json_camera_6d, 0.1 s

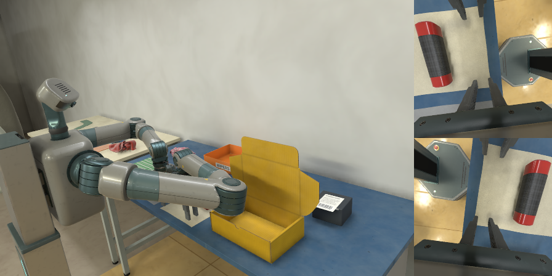R -65 326 1345, 11 94 31, 74 -29 61, 31. L -187 295 1478, 11 95 31, -74 28 -61, 32. Base. Camera 751, -11 -95 -31
{"right": {"position": [-0.065, 0.326, 1.345], "rotation": [-0.667, -0.166, 0.727, 0.738, -0.287, 0.611], "gripper": 0.031}, "left": {"position": [-0.187, 0.295, 1.478], "rotation": [0.667, 0.162, -0.727, -0.737, 0.284, -0.613], "gripper": 0.032}, "base": [0.000, 0.000, 0.000]}

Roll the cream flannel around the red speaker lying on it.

{"right": {"position": [-0.065, 0.328, 1.344], "rotation": [-0.666, -0.166, 0.727, 0.738, -0.286, 0.611], "gripper": 0.031}, "left": {"position": [-0.186, 0.298, 1.477], "rotation": [0.667, 0.158, -0.728, -0.737, 0.283, -0.614], "gripper": 0.032}, "base": [0.000, 0.000, 0.000]}
